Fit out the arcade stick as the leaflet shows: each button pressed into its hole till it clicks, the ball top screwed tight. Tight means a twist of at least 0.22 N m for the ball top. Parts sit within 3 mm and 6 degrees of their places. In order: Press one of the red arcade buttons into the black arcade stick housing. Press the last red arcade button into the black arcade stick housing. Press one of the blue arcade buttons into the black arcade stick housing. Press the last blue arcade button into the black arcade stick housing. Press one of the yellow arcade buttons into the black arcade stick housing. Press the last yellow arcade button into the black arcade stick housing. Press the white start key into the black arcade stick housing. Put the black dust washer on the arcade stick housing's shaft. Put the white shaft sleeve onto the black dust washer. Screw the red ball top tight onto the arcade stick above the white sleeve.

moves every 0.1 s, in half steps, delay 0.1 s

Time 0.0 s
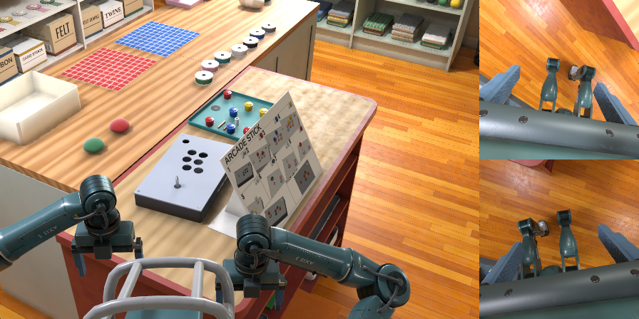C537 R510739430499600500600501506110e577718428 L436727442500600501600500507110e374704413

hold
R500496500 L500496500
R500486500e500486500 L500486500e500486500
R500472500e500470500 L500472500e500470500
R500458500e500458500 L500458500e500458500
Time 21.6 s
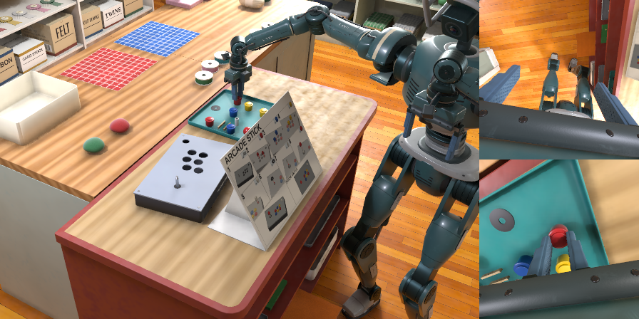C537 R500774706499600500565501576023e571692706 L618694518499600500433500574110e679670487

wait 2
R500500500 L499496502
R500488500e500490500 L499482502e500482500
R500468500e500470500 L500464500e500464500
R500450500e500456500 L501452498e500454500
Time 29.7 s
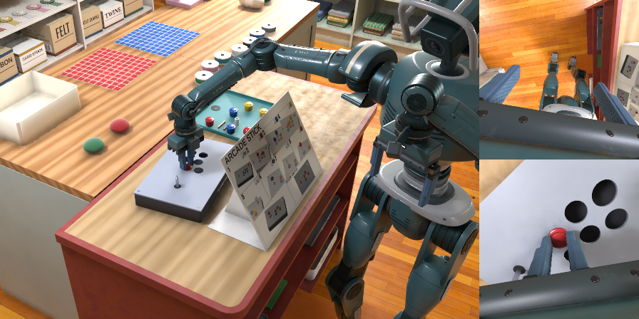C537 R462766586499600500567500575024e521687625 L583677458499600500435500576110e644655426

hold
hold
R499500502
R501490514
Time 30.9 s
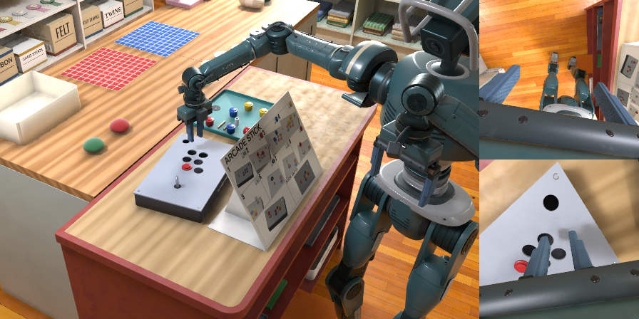C537 R467758617499600500569501572029e533681641 L583677458499600500435500576110e644655426

R517498608501504498500
R519500609501504498500
R519502609500504500500
R517506608500504500500
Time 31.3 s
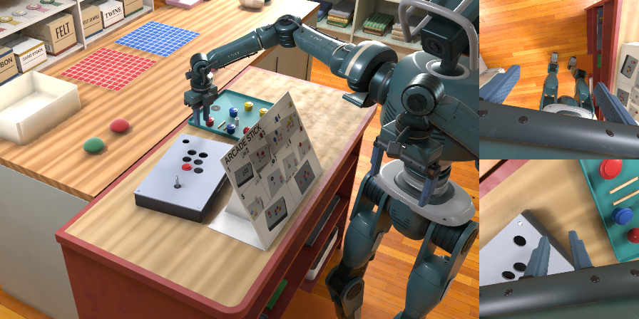C537 R471758640499600500571500570029e540677647 L583677458499600500435500576110e644655426

R517510605500504500500
R513518597
R513526584500502500500
R510530557
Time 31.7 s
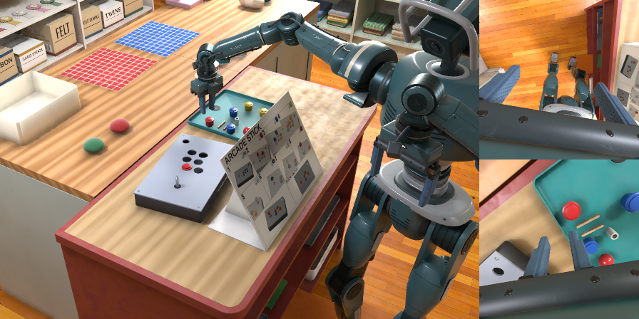C537 R474761661499600500573501569029e543676649 L583677458499600500435500576110e644655426

R504528532503502500500
R501518514
hold
hold
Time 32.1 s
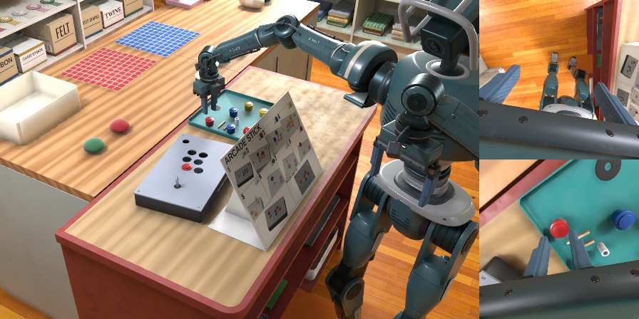C537 R475766667499600500573500568029e540678647 L583677458499600500435500576110e644655426

R500500500
R500504500500502500500
R500518500499506502500
R500532500499512502500
R501532498500514500500
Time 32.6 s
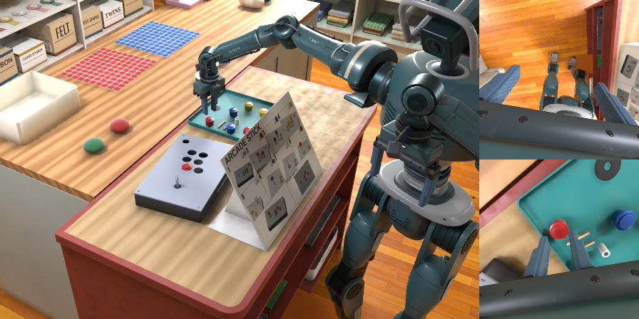C537 R475767667499600500575501566029e540679647 L583677458499600500435500576110e644655426

R498524499500512500500
R500518500500508500500
R500516500
hold
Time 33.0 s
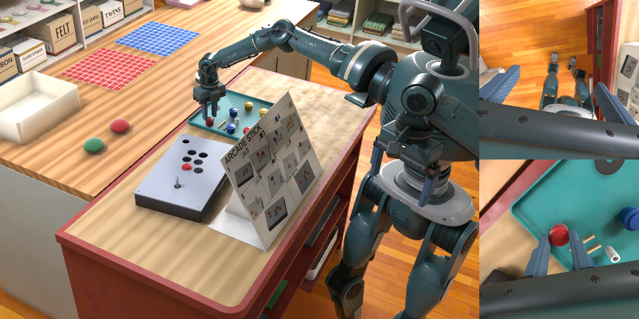C537 R475773667499600500580501560029e537681644 L583677458499600500435500576110e644655426

R500504500
hold
R500502500500500500483
hold
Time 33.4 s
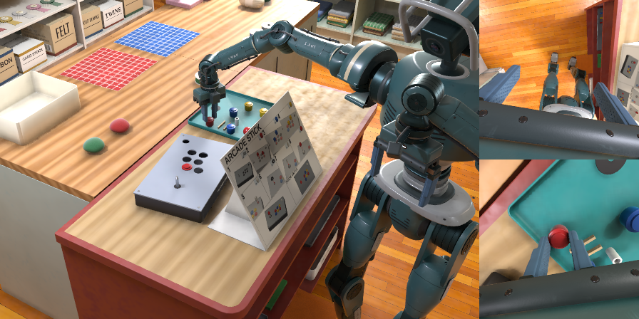C537 R475774667499600500580501560029e536681644 L583677458499600500435500576110e644655426

hold
hold
hold
hold
R501482496
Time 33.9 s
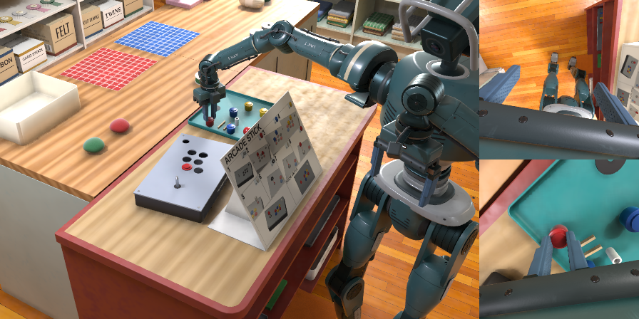C537 R475774667499600500580501560022e536681644 L583677458499600500435500576110e644655426

R503462487
R510440472
R515432450
R519436427
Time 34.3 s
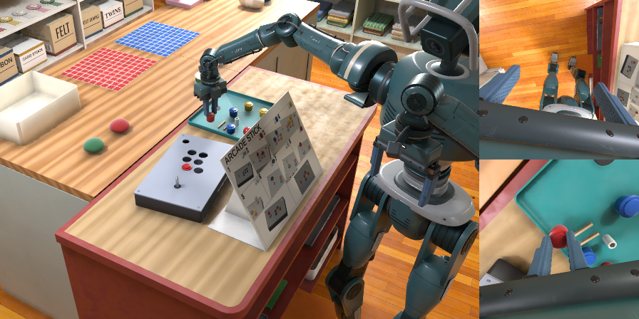C537 R476765663499600500580501560022e541677648 L583677458499600500435500576110e644655426

R520448410
R518462398
R511472392e509494505
R504482389e494506498
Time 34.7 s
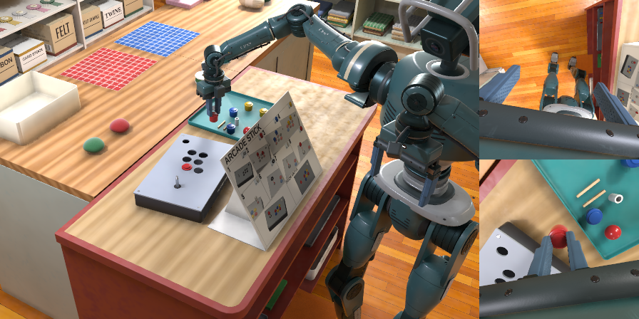C537 R480754644498600501580501560022e549671653 L583677458499600500435500576110e644655426

R495490387e476514488
R488500389
R481504391
R477512400
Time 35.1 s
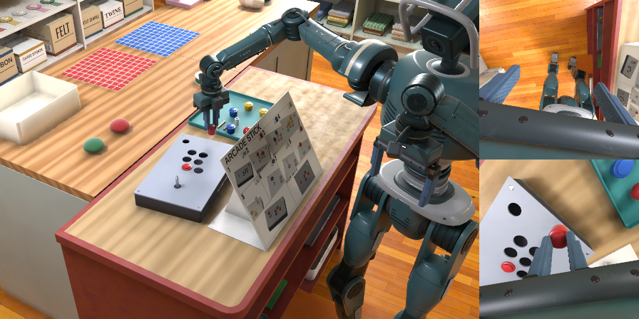C537 R479753620499600500580501560022e545673650 L583677458499600500435500576110e644654426

R474518413
R479522438
R487522463
R493514484
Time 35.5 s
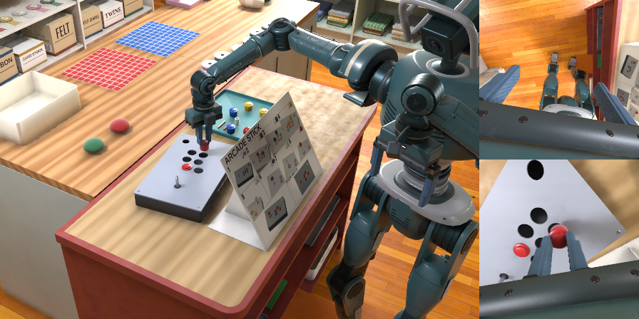C537 R474756604499600500580500559022e535678643 L583677458499600500435500576110e644654426

hold
R500500500
hold
R500502500
R500508500
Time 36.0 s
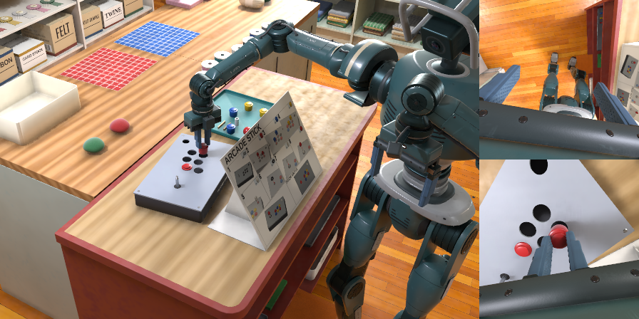C537 R473758603499600500580501560022e534679642 L583677458499600500435500576110e644654426

R500514500
R499518502
R499520502
R500522500
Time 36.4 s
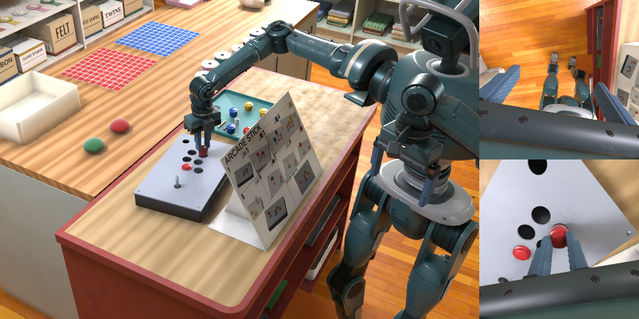C537 R473761603499600500580501559022e533680641 L583677458499600500435500576110e644654426

R501526498
R502528501
R500524500
R500516500
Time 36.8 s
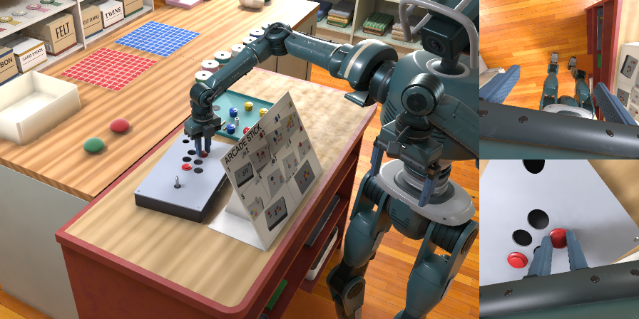C537 R473766603499600500580501559022e532681640 L583677458499600500435500576110e644654426

hold
hold
hold
R500504500
R500498500
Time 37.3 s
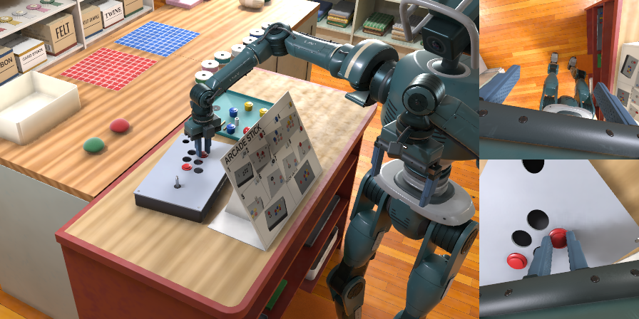C537 R473766603499600500580501559022e532681640 L584677458499600500435500576110e644654426

R500496500
hold
hold
R500496500500500500515
R500496500500500500507
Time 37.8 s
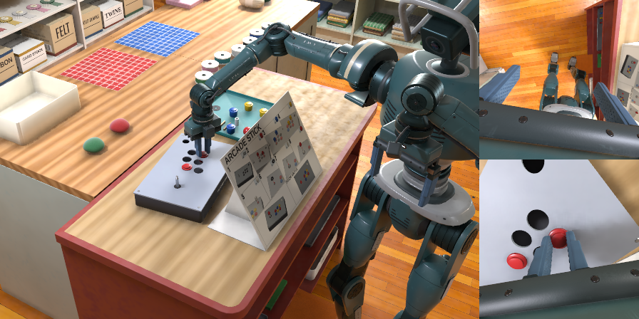C537 R473766603499600500580501559022e532681640 L583677458499600500435500576110e644654426

hold
hold
R504496508
R509484520
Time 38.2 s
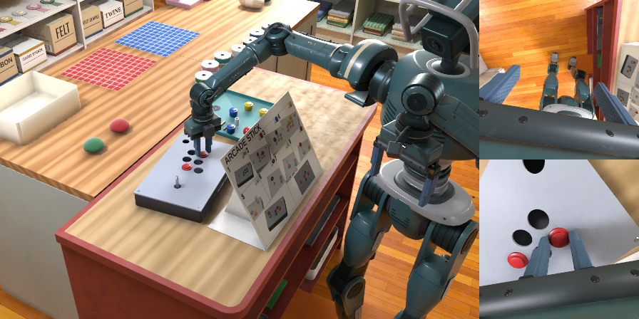C537 R473766603499600500580501559029e532681640 L583677458499600500435500576110e644654426

R516478540
R526478563
R532484581
R537490590
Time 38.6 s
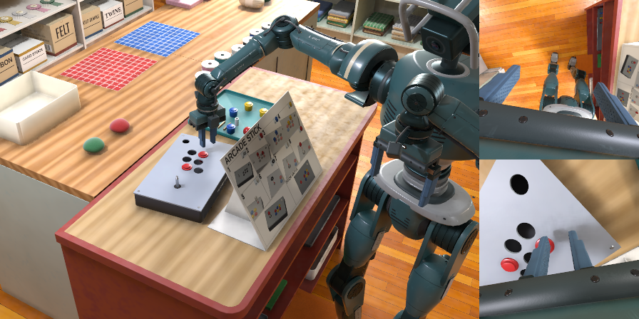C537 R477761613499600500580501559029e537677645 L583677458499600500435500576110e644654426

R540496596e556470536
R540498596e554476532
R539502594
R539506597
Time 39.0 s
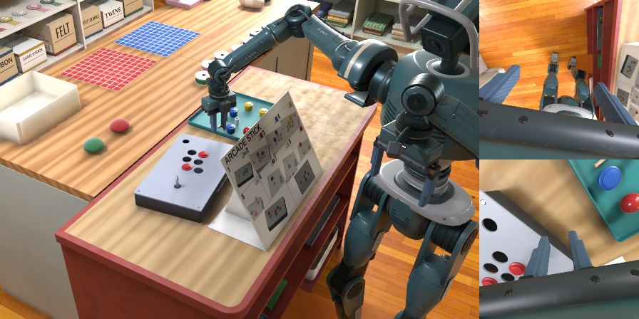C537 R486760633499600500580501560029e548671652 L583677458499600500435500576110e644654426

R537512593
R533516585
R527520567
R518522544
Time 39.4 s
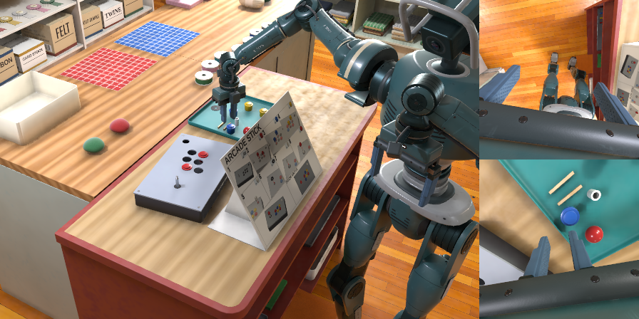C537 R493763652499600500580501560029e556667655 L583677458499600500435500576110e644654426

R509518523
hold
hold
hold
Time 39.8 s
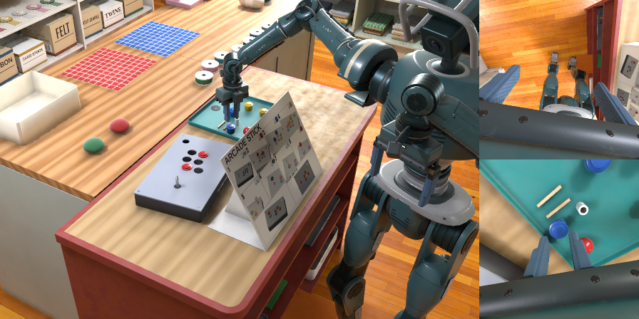C537 R495766656499600500580501560029e557667656 L583677458499600500435500576110e644654426

R500518500
R499534502501500498500
R497534500
R500524500
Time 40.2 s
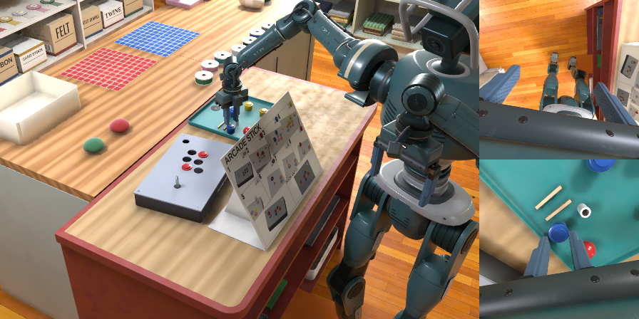C537 R495770656499600501580500560029e555669655 L583677458499600500435500576110e644654426

R500518500
R500514500
R500510500
hold
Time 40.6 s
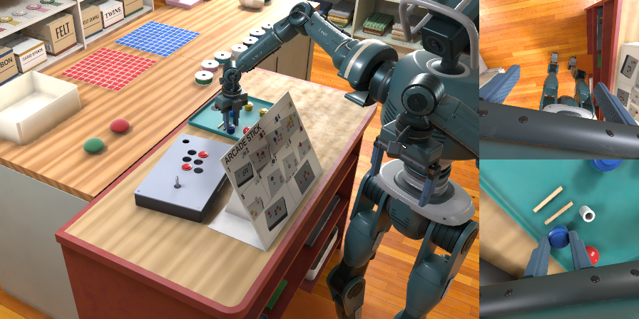C537 R495774656499600501580500560029e552670654 L583677458499600500435500576110e644654426

R500504500
R500504500500500500483
hold
hold
